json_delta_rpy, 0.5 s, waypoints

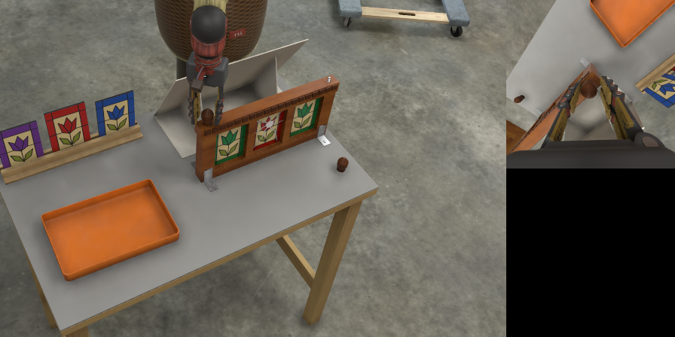R 632 -330 237, 2 1 -100, -66 -75 -2, 43. Base. Camera 1642 -869 1354, -54 38 -75, 48 87 9

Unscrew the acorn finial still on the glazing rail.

{"arm": {"position": {"x": 0.8, "y": 0.3, "z": 1.1}, "rotation": {"roll": 0.3, "pitch": 0.6, "yaw": -37.5}}, "base": {"forward": 0.0, "left": 0.1, "turn_left": 0.0}}
